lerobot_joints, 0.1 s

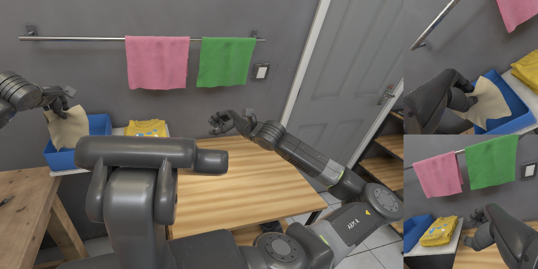R joints 79 79 -57 123 67 -37 85, 512 -238 319, 40 73 -56, 92 -29 27, 34, tips 15 22 124, 21 71 126, 4 71 125, -13 72 122, -27 74 109. L joints 108 49 -72 94 62 -76 43, 615 255 359, 33 0 -94, -94 1 -33, 0, tips 17 -33 124, 22 -50 126, 2 -47 126, -13 -47 122, -28 -49 109. Torso joints 236. Base. Camera -86 -19 731, 78 -24 -58, -25 -97 6
{"right_j1.pos": 79.3, "right_j2.pos": 79.3, "right_j3.pos": -56.7, "right_j4.pos": 122.7, "right_j5.pos": 66.8, "right_j6.pos": -37.4, "right_j7.pos": 85.1, "right_grip.pos": 36, "right_thumb_x.pos": 15.2, "right_thumb_y.pos": 22.0, "right_thumb_z.pos": 124.3, "right_index_x.pos": 21.0, "right_index_y.pos": 71.5, "right_index_z.pos": 125.7, "right_middle_x.pos": 4.1, "right_middle_y.pos": 71.4, "right_middle_z.pos": 125.5, "right_ring_x.pos": -12.6, "right_ring_y.pos": 72.0, "right_ring_z.pos": 121.5, "right_little_x.pos": -27.3, "right_little_y.pos": 74.1, "right_little_z.pos": 109.0, "left_j1.pos": 108.4, "left_j2.pos": 49.4, "left_j3.pos": -72.3, "left_j4.pos": 93.7, "left_j5.pos": 61.6, "left_j6.pos": -75.5, "left_j7.pos": 43.2, "left_grip.pos": 0, "left_thumb_x.pos": 16.5, "left_thumb_y.pos": -33.3, "left_thumb_z.pos": 124.5, "left_index_x.pos": 22.1, "left_index_y.pos": -50.0, "left_index_z.pos": 125.5, "left_middle_x.pos": 2.1, "left_middle_y.pos": -47.4, "left_middle_z.pos": 125.7, "left_ring_x.pos": -12.8, "left_ring_y.pos": -47.1, "left_ring_z.pos": 121.9, "left_little_x.pos": -27.9, "left_little_y.pos": -48.5, "left_little_z.pos": 109.5, "t1.pos": 236.2, "forward.pos": 0.0, "left.pos": 0.0, "turn_left.pos": 0.0}

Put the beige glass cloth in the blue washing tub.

{"right_j1.pos": 79.3, "right_j2.pos": 79.4, "right_j3.pos": -56.7, "right_j4.pos": 122.7, "right_j5.pos": 66.8, "right_j6.pos": -37.4, "right_j7.pos": 85.1, "right_grip.pos": 36, "right_thumb_x.pos": 15.4, "right_thumb_y.pos": 21.4, "right_thumb_z.pos": 124.6, "right_index_x.pos": 21.0, "right_index_y.pos": 71.5, "right_index_z.pos": 125.8, "right_middle_x.pos": 4.2, "right_middle_y.pos": 72.1, "right_middle_z.pos": 125.8, "right_ring_x.pos": -13.0, "right_ring_y.pos": 71.7, "right_ring_z.pos": 121.2, "right_little_x.pos": -27.3, "right_little_y.pos": 74.1, "right_little_z.pos": 108.9, "left_j1.pos": 105.3, "left_j2.pos": 50.8, "left_j3.pos": -72.8, "left_j4.pos": 96.3, "left_j5.pos": 59.8, "left_j6.pos": -73.9, "left_j7.pos": 45.0, "left_grip.pos": 0, "left_thumb_x.pos": 19.0, "left_thumb_y.pos": -64.9, "left_thumb_z.pos": 110.5, "left_index_x.pos": 19.2, "left_index_y.pos": -33.9, "left_index_z.pos": 118.3, "left_middle_x.pos": 4.7, "left_middle_y.pos": -38.4, "left_middle_z.pos": 120.6, "left_ring_x.pos": -12.8, "left_ring_y.pos": -46.8, "left_ring_z.pos": 121.7, "left_little_x.pos": -27.8, "left_little_y.pos": -48.5, "left_little_z.pos": 109.5, "t1.pos": 236.2, "forward.pos": -0.1, "left.pos": -0.2, "turn_left.pos": 0.0}
